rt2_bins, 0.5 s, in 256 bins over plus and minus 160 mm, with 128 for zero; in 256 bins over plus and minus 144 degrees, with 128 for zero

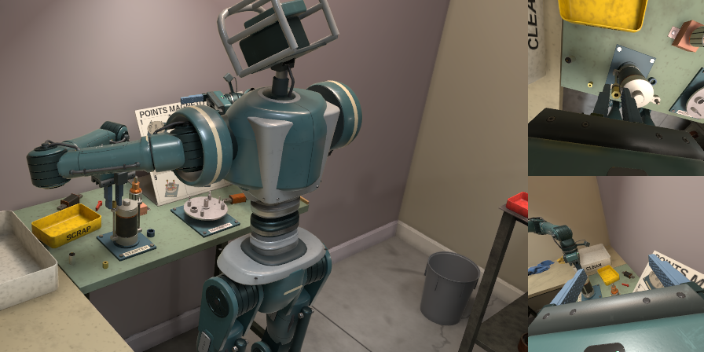R 527 -99 1145, 27 96 -7, 96 -27 6, 110. L 388 238 973, 0 0 -100, 10 -99 0, 20. Base. Camera -1000 973 1891, 65 -61 -46, -64 -76 11

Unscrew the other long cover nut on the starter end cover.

0 128 128 128 128 128 128 0 128 128 128 128 128 75 208 128 128 128
